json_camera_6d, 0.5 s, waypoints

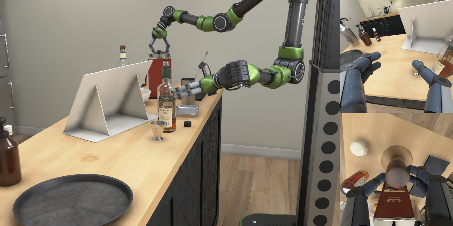R -60 -354 2403, 1 96 29, 99 -5 13, 43, tips 0 -30 144, 12 31 146, -12 31 146. L 32 -68 1474, -94 30 18, 18 -3 98, 68, tips 0 43 145, 12 -42 147, -12 -42 146. Base. Camera 1491, -1 -96 -29
{"right": {"position": [-0.060, -0.354, 2.403], "rotation": [-0.137, -0.287, 0.948, 0.990, -0.051, 0.128], "gripper": 0.043, "thumb": [0.000, -0.030, 0.144], "index": [0.012, 0.031, 0.146], "middle": [-0.012, 0.031, 0.146]}, "left": {"position": [0.032, -0.068, 1.474], "rotation": [-0.301, -0.953, 0.025, 0.183, -0.033, 0.983], "gripper": 0.068, "thumb": [0.000, 0.043, 0.145], "index": [0.012, -0.042, 0.147], "middle": [-0.012, -0.042, 0.146]}, "base": [0.000, 0.000, 0.000]}

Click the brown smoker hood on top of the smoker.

{"right": {"position": [-0.059, -0.321, 2.414], "rotation": [-0.137, -0.287, 0.948, 0.991, -0.049, 0.128], "gripper": 0.029, "thumb": [0.000, -0.005, 0.135], "index": [0.012, 0.008, 0.140], "middle": [-0.012, 0.008, 0.140]}, "left": {"position": [0.032, -0.068, 1.475], "rotation": [-0.301, -0.953, 0.024, 0.183, -0.033, 0.982], "gripper": 0.068, "thumb": [0.000, 0.043, 0.145], "index": [0.012, -0.043, 0.147], "middle": [-0.012, -0.041, 0.146]}, "base": [0.000, 0.000, 0.000]}
